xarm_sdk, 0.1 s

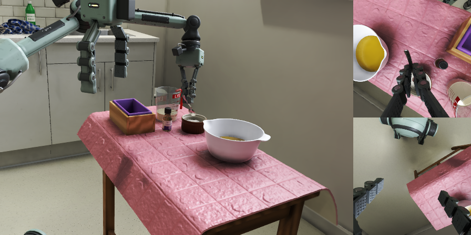R 474 85 288, 0 0 -100, 0 100 0, 116. L 524 592 132, 10 -31 -95, -98 11 -14, 6. Camera 736 -458 444, -21 92 -34, 97 25 7
right.set_servo_cartesian([473.8, 85.0, 288.2, 179.9, 0.0, 180.0])
right.set_gripper_position(850)
left.set_servo_cartesian([524.5, 592.2, 131.8, -171.8, -16.9, -98.6])
left.set_gripper_position(41)

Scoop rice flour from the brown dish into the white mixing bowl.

right.set_servo_cartesian([473.7, 85.0, 288.0, 179.9, 0.0, 180.0])
left.set_servo_cartesian([526.7, 591.5, 123.8, -171.7, -19.4, -98.6])
left.set_gripper_position(0)
